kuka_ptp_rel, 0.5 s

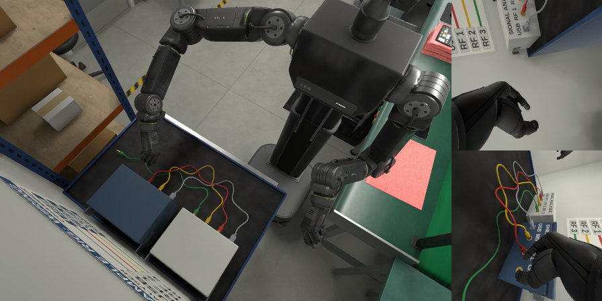R joints 35 74 -55 90 105 -26 -93, 549 -407 90, 59 -23 -77, 32 95 -4, 12, tips 13 22 104, 13 58 105, 5 36 62, -9 35 54, -18 33 49. L joints 0 12 -25 129 -36 -80 -22, 466 207 135, 35 74 -57, -91 42 0, 13, tips 13 -21 104, 12 -57 106, 5 -36 62, -8 -33 56, -18 -33 49. Torso joints 915. Base. Camera 714 20 958, -37 -23 -90, -57 82 3

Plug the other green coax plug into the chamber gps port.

R: PTP_REL {A1 -7.44, A2 2.32, A3 3.97, A4 4.71, A5 -57.11, A6 4.43, A7 63.81}
R: GRIP(12.1)
R: SET_ring({ring_x 0.0, ring_y -1.0, ring_z 0.6})
L: GRIP(12.6)
